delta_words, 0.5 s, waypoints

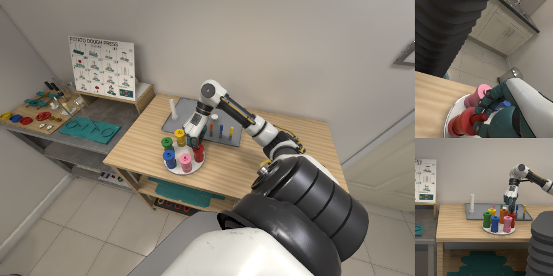R -37 519 401, 0 100 0, -62 0 -78, 10, tips 15 33 124, 24 57 126, 6 59 125, -10 42 56, -22 42 51. Base. Head -44 50. Camera 648, 0 77 64, 100 -1 0

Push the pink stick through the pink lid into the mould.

R left 2 up 29 away 8 cw 1 open 18t500493500i500512500m500509500r500498506l501498505 B500500500
